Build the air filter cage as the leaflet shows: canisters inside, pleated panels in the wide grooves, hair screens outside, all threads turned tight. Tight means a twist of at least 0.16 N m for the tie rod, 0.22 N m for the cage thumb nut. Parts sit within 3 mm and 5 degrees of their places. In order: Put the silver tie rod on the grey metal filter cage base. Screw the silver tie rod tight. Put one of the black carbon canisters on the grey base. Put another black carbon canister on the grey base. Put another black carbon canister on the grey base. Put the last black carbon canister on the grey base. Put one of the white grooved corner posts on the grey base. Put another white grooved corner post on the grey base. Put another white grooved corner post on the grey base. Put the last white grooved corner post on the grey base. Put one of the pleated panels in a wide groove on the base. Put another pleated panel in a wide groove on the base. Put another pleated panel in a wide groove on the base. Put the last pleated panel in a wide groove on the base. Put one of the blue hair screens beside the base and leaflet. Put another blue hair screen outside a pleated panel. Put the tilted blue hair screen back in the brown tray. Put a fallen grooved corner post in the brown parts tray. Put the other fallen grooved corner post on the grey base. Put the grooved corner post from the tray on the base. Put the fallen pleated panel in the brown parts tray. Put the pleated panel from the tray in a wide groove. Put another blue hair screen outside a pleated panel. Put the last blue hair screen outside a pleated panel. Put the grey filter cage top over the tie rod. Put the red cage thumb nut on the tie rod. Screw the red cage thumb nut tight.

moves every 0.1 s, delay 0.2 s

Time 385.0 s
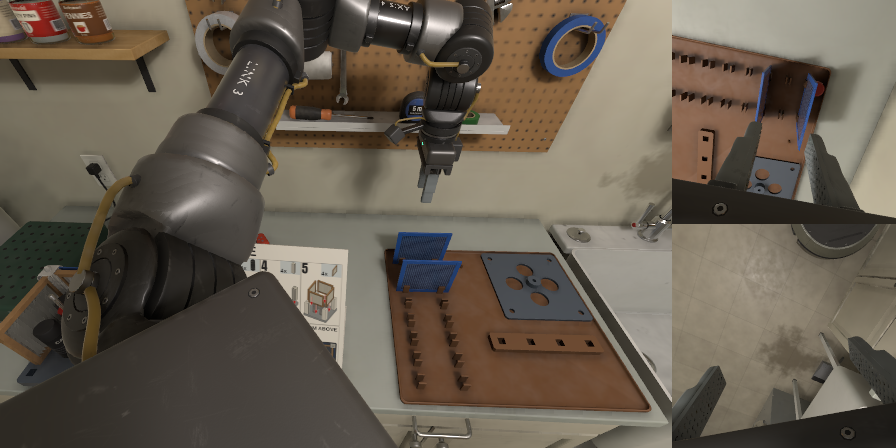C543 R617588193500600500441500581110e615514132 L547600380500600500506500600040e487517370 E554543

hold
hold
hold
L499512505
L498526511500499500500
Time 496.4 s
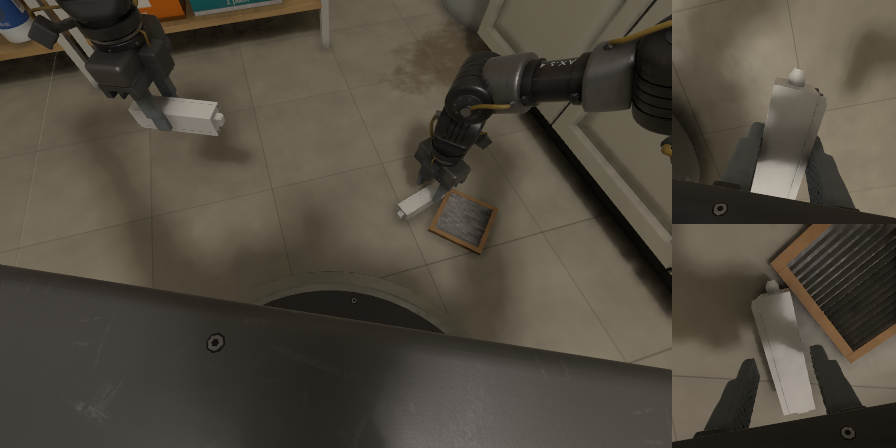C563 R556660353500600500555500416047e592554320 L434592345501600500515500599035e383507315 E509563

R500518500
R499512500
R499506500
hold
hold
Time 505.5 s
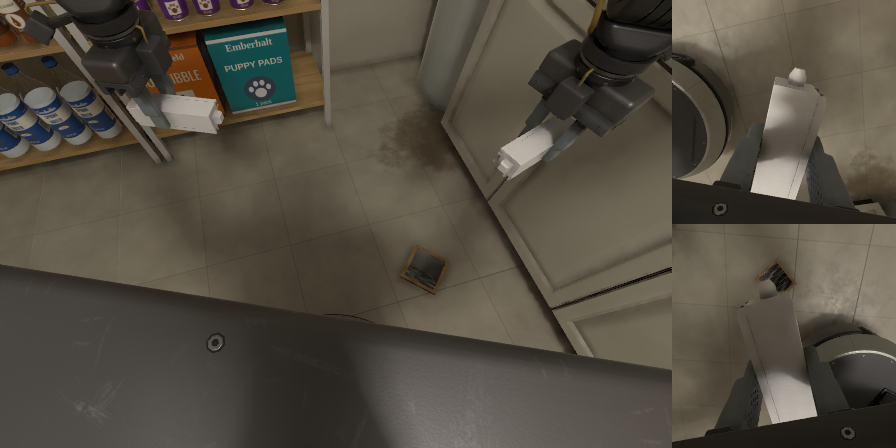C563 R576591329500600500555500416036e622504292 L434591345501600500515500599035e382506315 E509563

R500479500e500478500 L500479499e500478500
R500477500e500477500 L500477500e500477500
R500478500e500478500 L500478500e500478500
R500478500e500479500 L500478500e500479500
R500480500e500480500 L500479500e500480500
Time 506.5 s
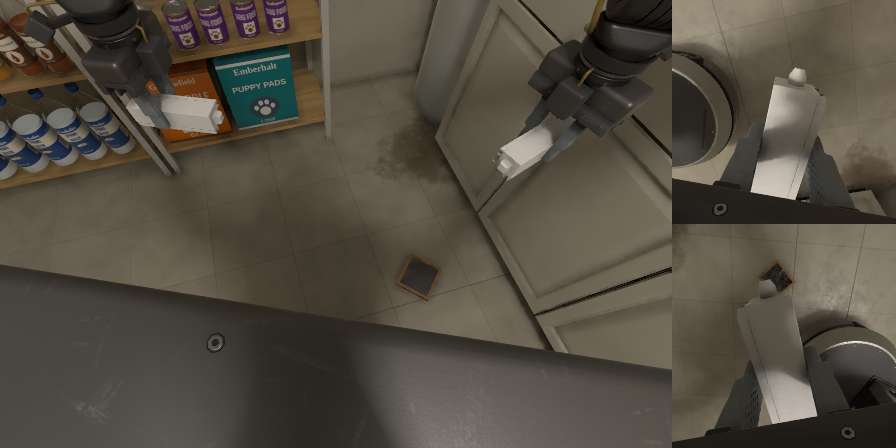C563 R576591329500600500555500416036e622504292 L434591345501600500515500599035e382506315 E509563

R500478500e500477500 L500477499e500477500
R500477500e500477500 L500477500e500477500
R500476500e500477500 L500476500e500477500
R500477500e500477500 L500477500e500477500
R500478500e500477500 L500478500e500478500
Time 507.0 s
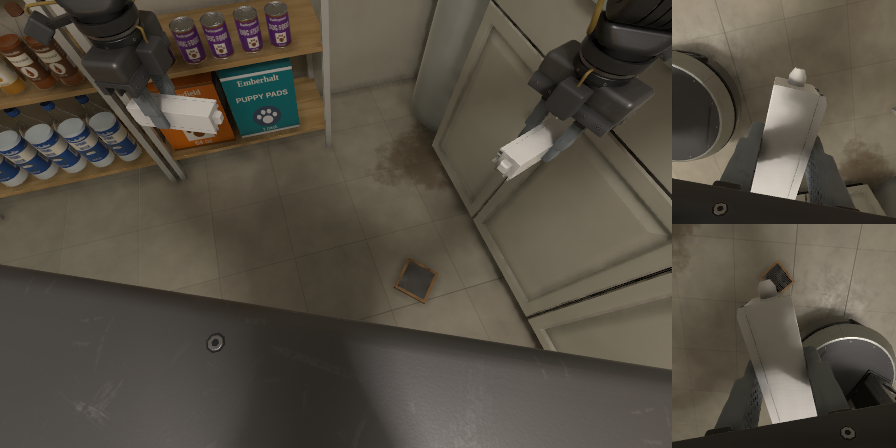C563 R576591329500600500555500416036e622504292 L434591345501600500515500599035e382506315 E509563

R500478500e500478500 L500479500e500478500
R500478500e500478500 L500478500e500478500
R500480499e500479501 L500479500e500479501
R500483499e500481502 L500483499e500480502
R500488500e500486502 L500488499e500485501
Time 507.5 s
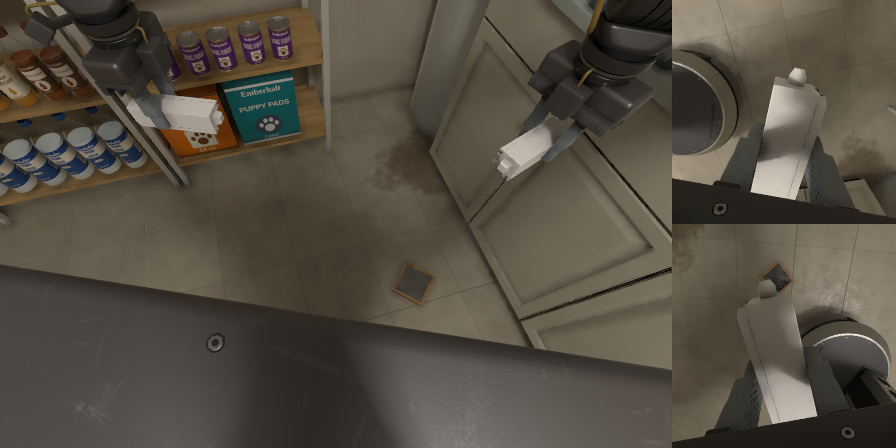C563 R576591329500600500555500416036e622504293 L434592345501600500515500599035e382507315 E509563

R500492500e500492501 L500492500e500491500
Re500497500
R500498500
hold
hold
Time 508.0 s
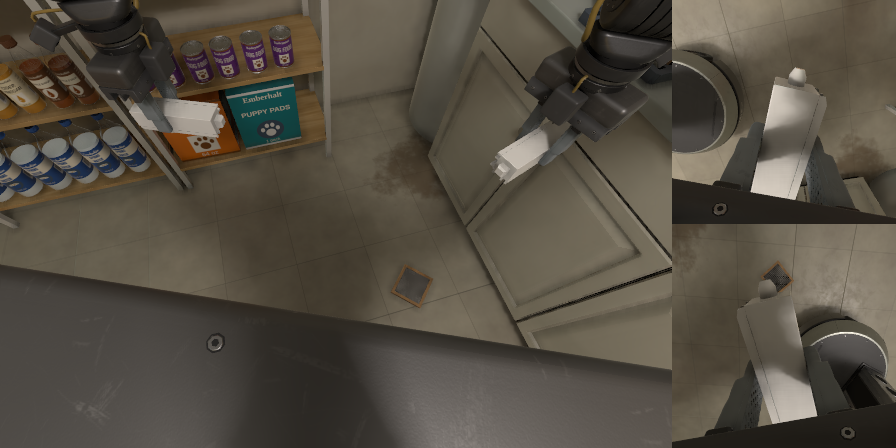C563 R576593329500600500555500416035e622505293 L434593345501600500515500599035e382507316 E509563

hold
R500497500 L500497500
R500493500e500493499 L500493500e500494500
R500488500e500488500 L500488499e500488500
R500484499e500483500 L500484499e500484500
R500480499e500481500 L500480499e500481500
R500476500e500477499 L500476500e500478500
R500473500e500475499 L500472500e500475499
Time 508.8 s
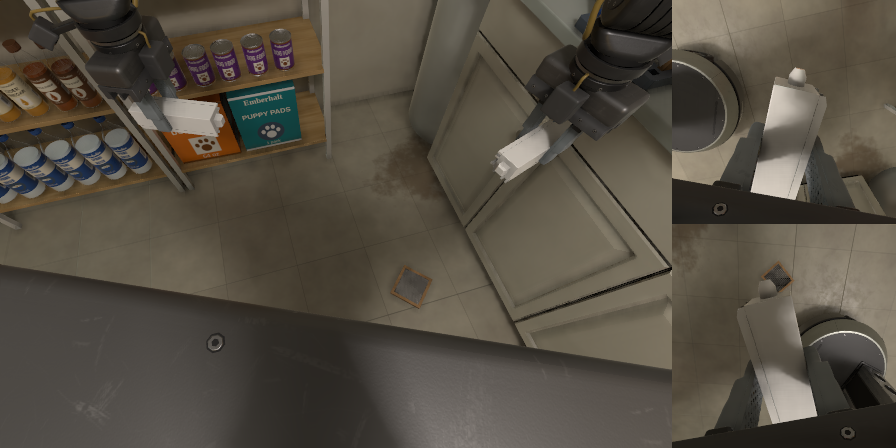C563 R576592329500600500555500416036e622504293 L434593345500600500515500599035e382506315 E509563

R500472499e500474499 L500472500e500475499
R500473499e500475499 L500474500e500475499
R500477500e500477500 L500477500e501477500
R500478500e500478500 L500478500e500478500
R500477500e500477500 L500477500e500477500
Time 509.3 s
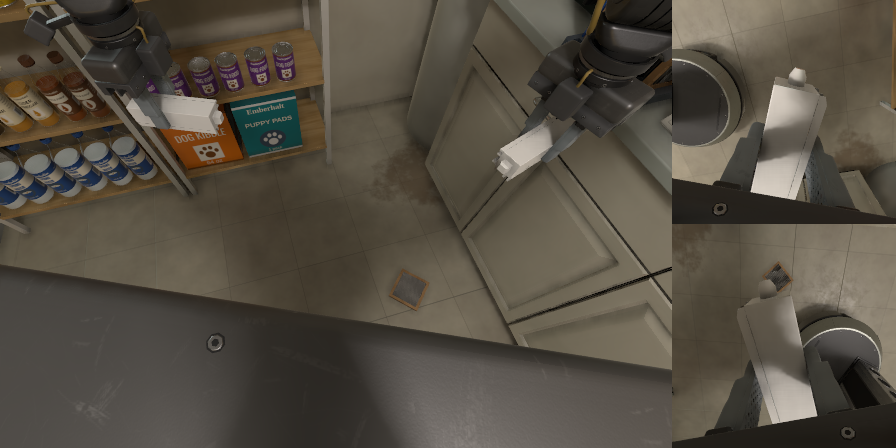C563 R576591329500600500555500416036e622503293 L434591345501600500515500599035e382505315 E509563

R500476500e500477500 L500477499e500477500
R500476500e500476500 L500476499e500476500
R500476500e500476500 L500475500e500476500
R500476500e500476500 L500475500e500476500
R500477500e500477500 L500477500e500477500
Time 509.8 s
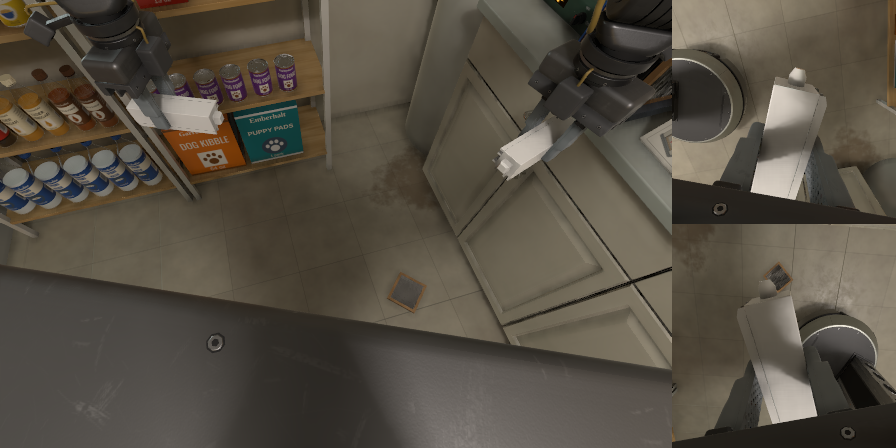C563 R576591329500600500555500416036e622503292 L434591345501600500515500599035e382505315 E509563

R500477499e500477500 L500478500e500477500
R500476499e500477500 L500476500e500477500
R500475500e500476499 L500475500e500477500
R500478500e500478500 L500477499e500478500
R500478500e500478500 L500478499e500478500
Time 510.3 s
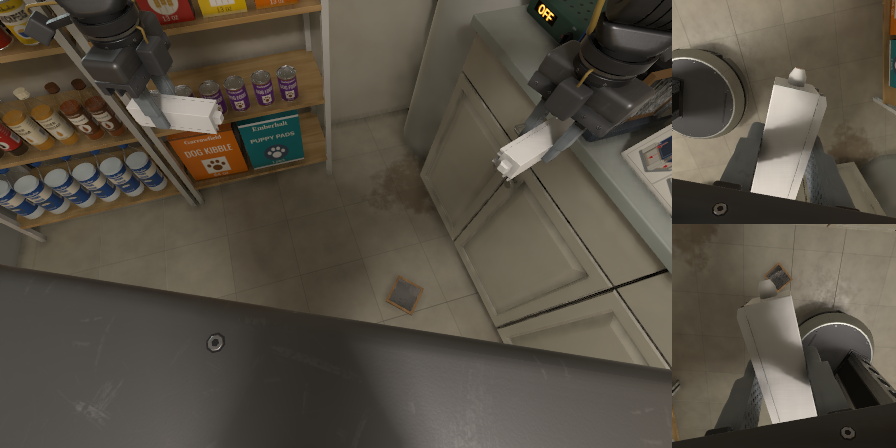C563 R576591329500600500555500416036e622503292 L434591345501600500515500599035e382505315 E509563

R500477500e500477500 L500478500e500477500
R500477500e500477500 L500478500e500477500
R500478499e500478500 L500478500e500478500
R500478499e500478500 L500477500e500478500
R500477500e500478500 L500477500e500478500
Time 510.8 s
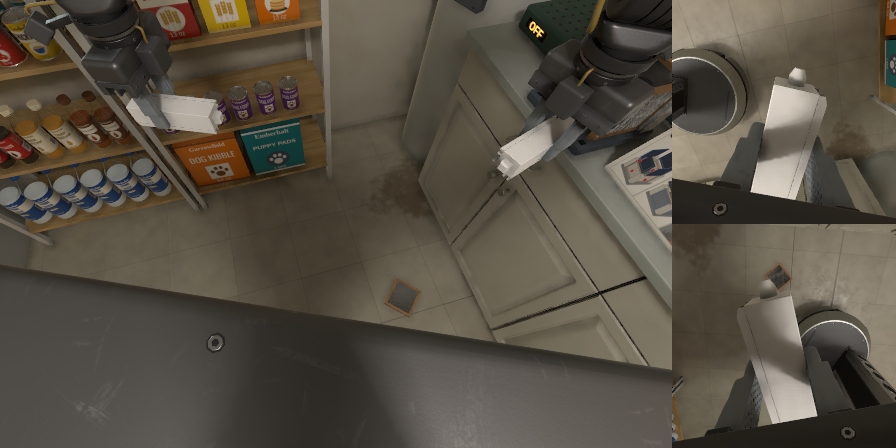C563 R576591329500600500555500416036e622503292 L434591345501600500515500599035e382505315 E509563

R500478500e500478500 L500478499e500478500
R500479500e500478500 L500479499e500478500
R500478499e500478500 L500478500e500478500
R500478500e500478500 L500478500e500478500
R500481500e500480501 L500481500e500480501
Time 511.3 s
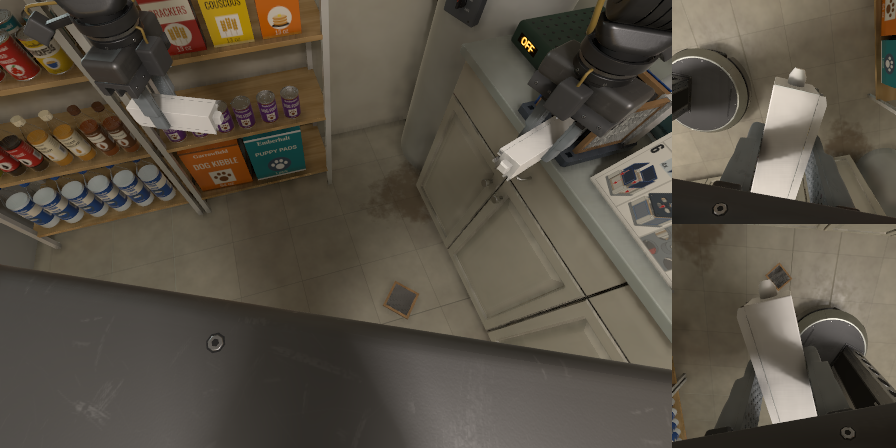C563 R576591329500600500555500416036e622503292 L434591345501600500515500599035e382505315 E509563

R500486500e500483502 L500486500e500483502
R500491500e500489501 L500490500e500488502
R500495500
hold
hold
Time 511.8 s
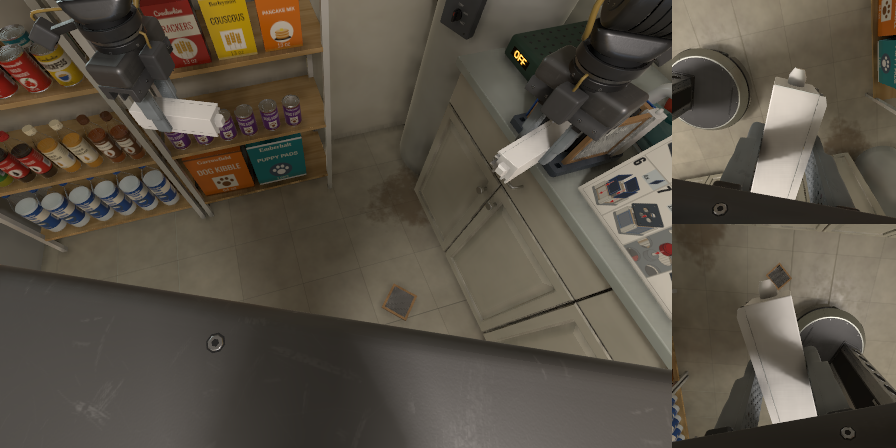C563 R576593329500600500555500416035e622505293 L434593345500600500515500599035e382507316 E509563

hold
hold
R501499499 L501499500
L501499500 B500500498
B500500492
B500500483
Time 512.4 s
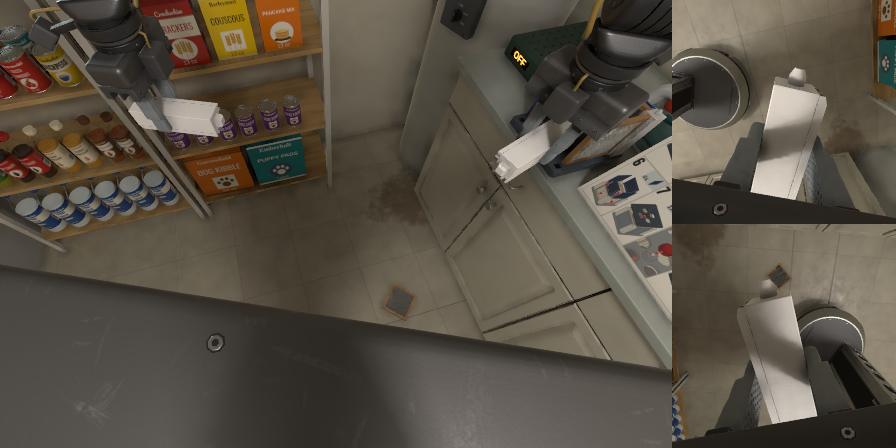C563 R576592329500600500555500416035e622505293 L434593345501600500515500599035e383507316 E509563

B500500474
L502499500 B500500466
R502500499 B500500458
L502499500 B500500451
B500500445
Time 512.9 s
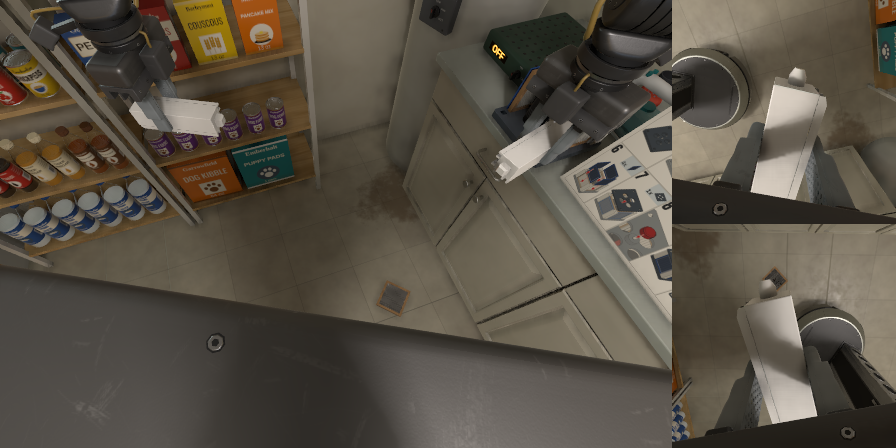C563 R576592329500600500555500416035e624505290 L434593345501600500515500599035e385507318 E509563

B500500440
B500500435
R501499499 B500500429
L501499500 B500500425
B500500423
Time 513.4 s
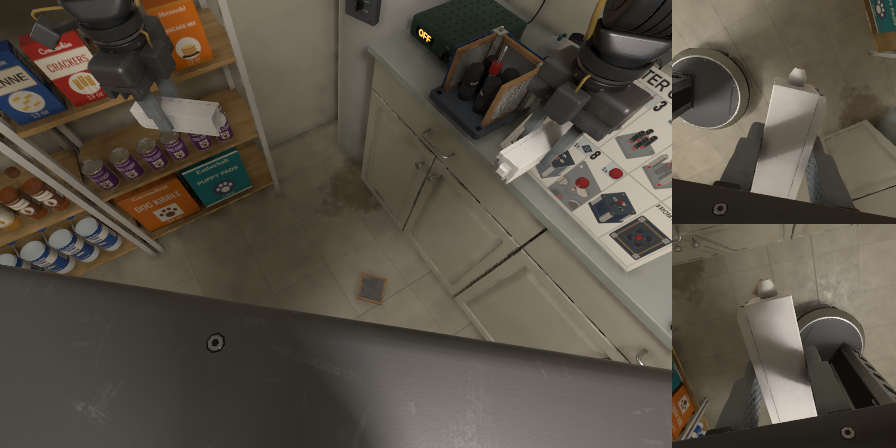C563 R576592329500600500555500416035e625505289 L434593345501600500515500599035e386507319 E509563

R500500499500501500500 L501499499 B500500419
B500500418
L501499499 B500500418
R500499499 B500500418
B500500418
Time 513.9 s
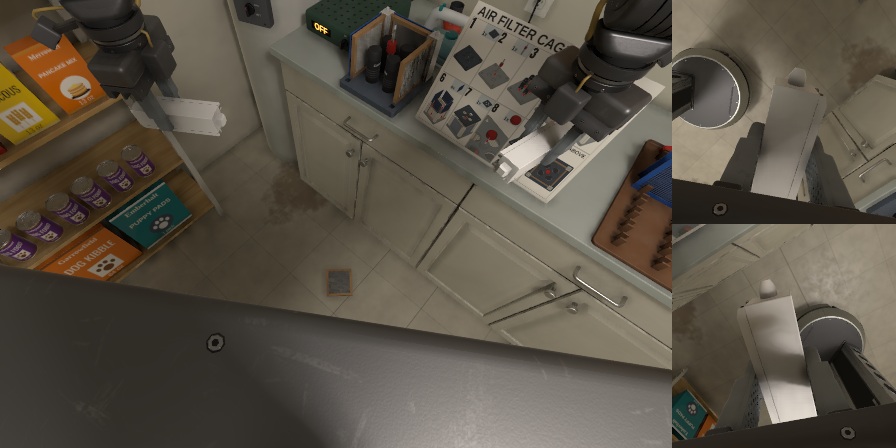C563 R576593328500600500554500416035e625505288 L434593345500600500515500599035e386507319 E509563

B500500421
B500500423
B500500426
B500500431
L499500499 B500500436
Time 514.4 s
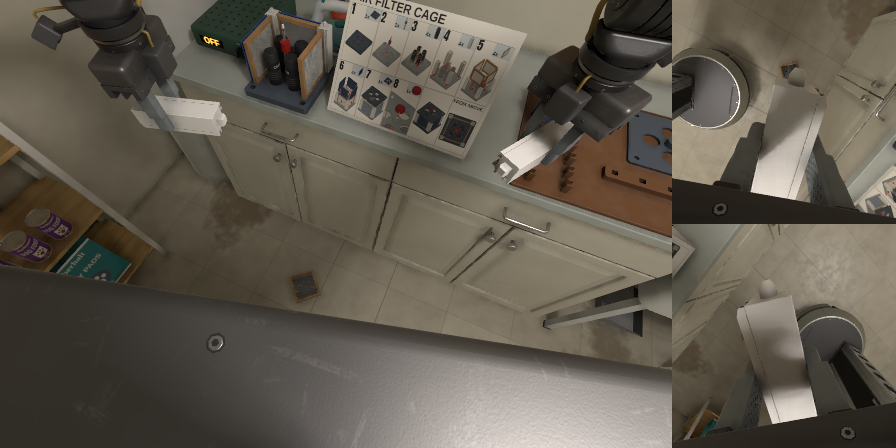C563 R576592328500600500554500416035e624505289 L435593346500600500515500599035e386507319 E509563

B500500441
B500500447
R499499500 L499499499 B500500455
B500500461
B500500468
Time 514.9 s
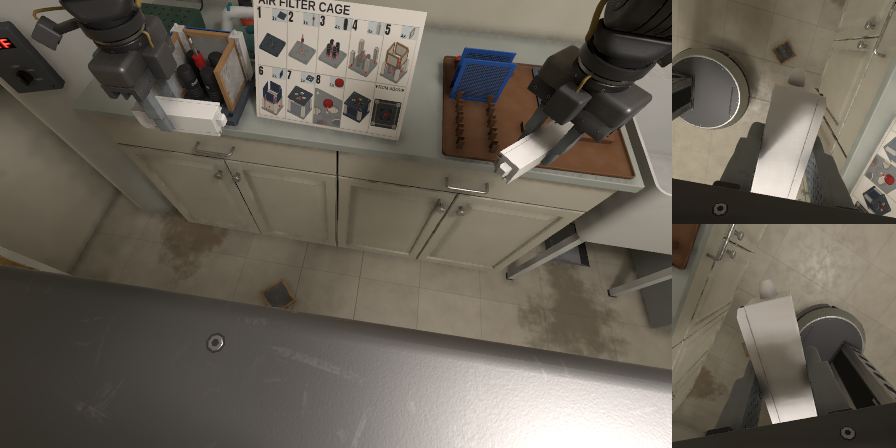C563 R576592328500600500554500416035e623505290 L434593346500600500515500599035e384507318 E509563

B500500477
R499500500500499500500 L498500500 B500500485
R498500501 L498500499
B504500499
B512500501
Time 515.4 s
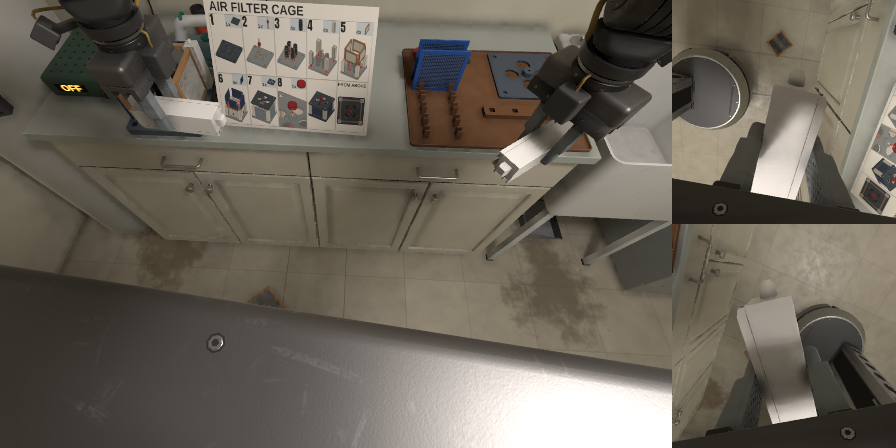C563 R576592329500600500555500416035e622505293 L434593345500600500515500599035e382507316 E509563

R500500501 B522500500
B532500500
B541500500
B548500500
L500501503 B554500500
